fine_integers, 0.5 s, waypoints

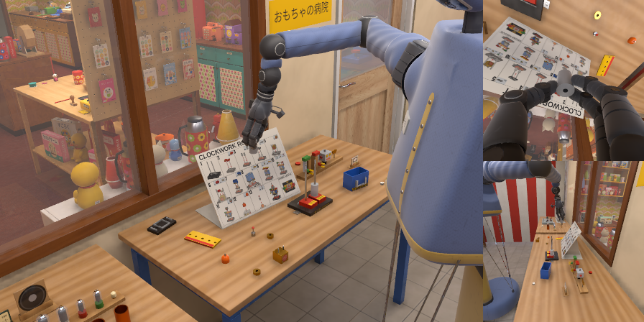R 553 -589 324, 25 -11 -96, 41 91 0, 19, tips 0 -21 176, 15 23 178, -15 20 178. Base. Camera 454 1033 1000, 8 -90 -42, -100 -7 -5
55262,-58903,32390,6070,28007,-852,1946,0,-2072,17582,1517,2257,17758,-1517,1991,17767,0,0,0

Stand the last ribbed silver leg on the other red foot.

54628,-59251,32248,6490,27973,-913,497,0,-141,16765,1517,497,17090,-1517,494,17203,0,0,0
